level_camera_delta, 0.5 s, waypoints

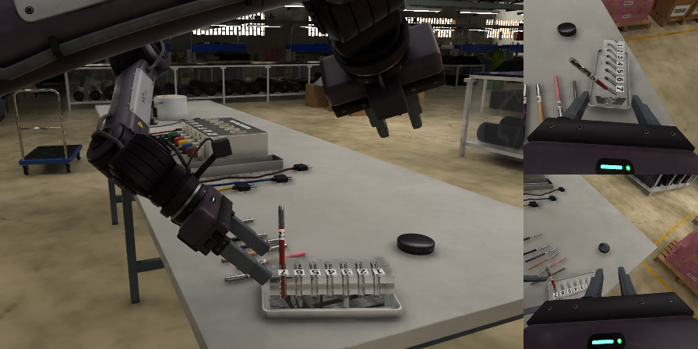R 160 80 532, 42 62 66, 91 -33 -27, 27. L -3 283 588, 75 66 1, 2 0 -100, 78. Camera 349, 0 26 97, 100 0 0

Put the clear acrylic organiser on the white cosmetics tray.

R500500500 L471476499500500500500
